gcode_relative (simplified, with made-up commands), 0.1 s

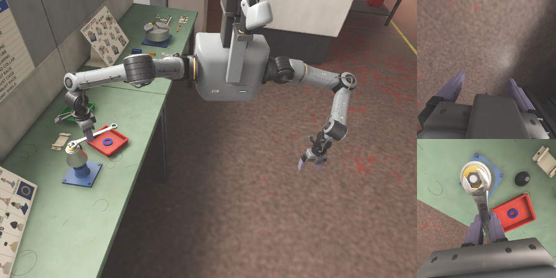R 245 -646 1109, 0 0 -100, -84 -55 0, 19. L 297 444 917, 0 0 -100, 0 -100 0, 94. Base. Camera 1147 -259 2043, -68 12 -72, 9 99 8

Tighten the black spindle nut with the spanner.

T1 G91 G1 X6.8 Y3.0 Z0.0 A0.0 B0.3 C-5.3 S0.2
